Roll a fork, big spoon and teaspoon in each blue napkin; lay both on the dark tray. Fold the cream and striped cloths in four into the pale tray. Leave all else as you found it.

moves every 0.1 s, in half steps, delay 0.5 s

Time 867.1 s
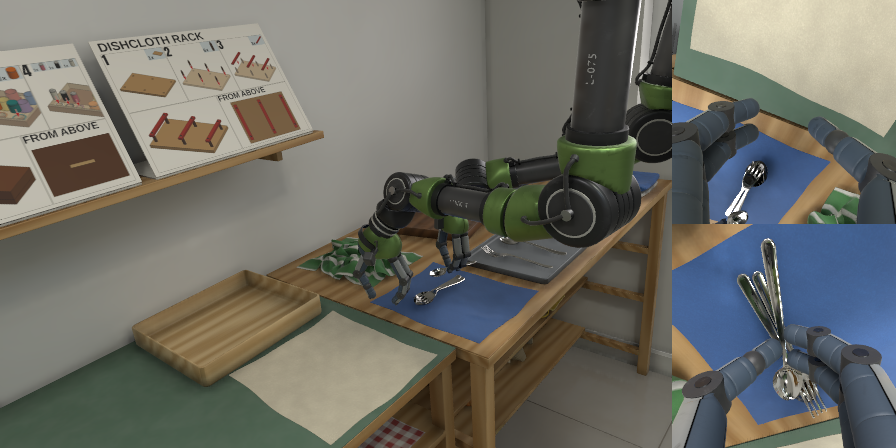C521 R549642536494600497545500411001t500490645i512508647m488509647e641564498 L506632492500600500410500543040t500529645i512472647m488472647e576565418

R488532491
R493524495501492502500
hold
R502504499
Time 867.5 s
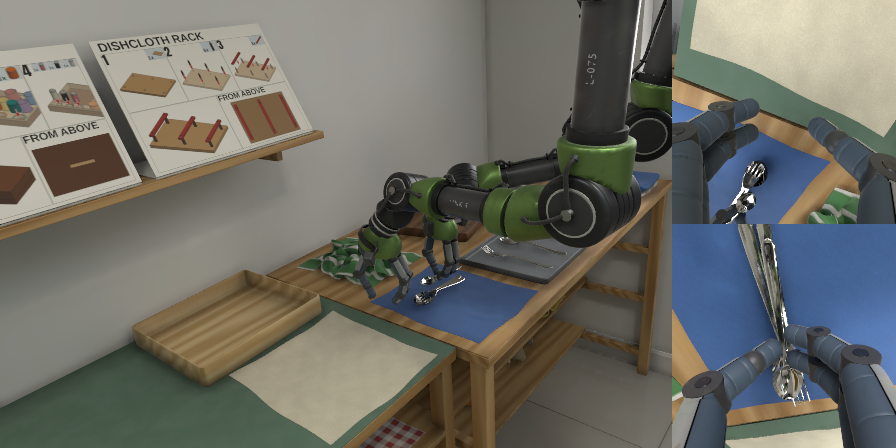C521 R541643532495600496561500421001t500490645i512508647m488509647e636563499 L506632492500600500410500543040t500529645i512472647m488472647e576565418

hold
hold
hold
hold
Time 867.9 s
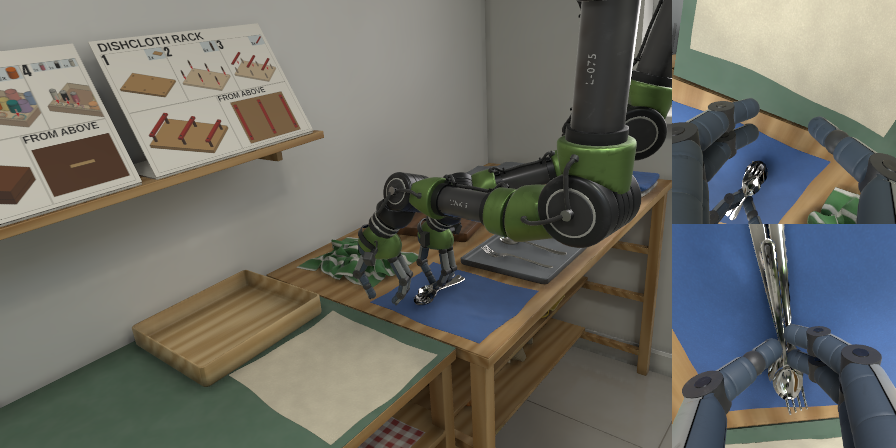C521 R539648530495600496567500426001t500490645i512508647m488509647e632562500 L506632492500600500410500543040t500529645i512472647m488472647e576565418

hold
R503498501
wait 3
Rt500504499i500496498m500496498
Rt500501500i500499500m500499500
Rt500499500i500501500m500501500
Rt500498499i500502500m500503500
Rt500497500i500504500m500504500
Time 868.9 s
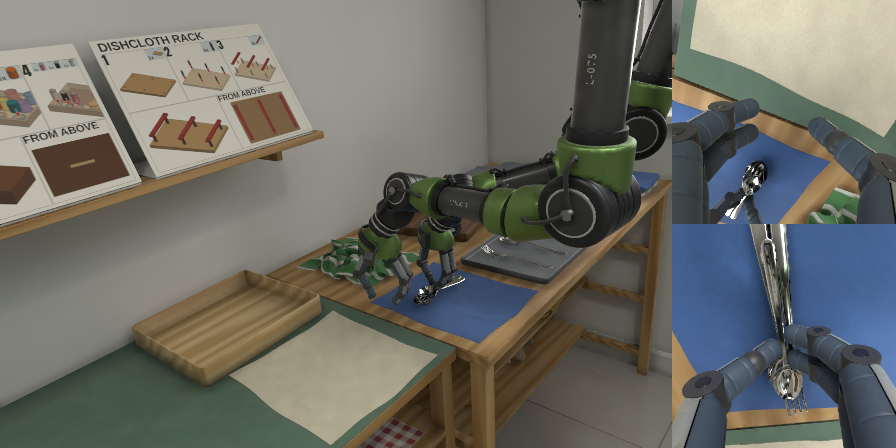C521 R539648530495600496567501426001t500490645i512508647m488509647e632562500 L506632492500600500410500543040t500529645i512472647m488472647e576565418

Rt500496500i500505500m500504500
Rt500493500i500508500m500507500
hold
hold
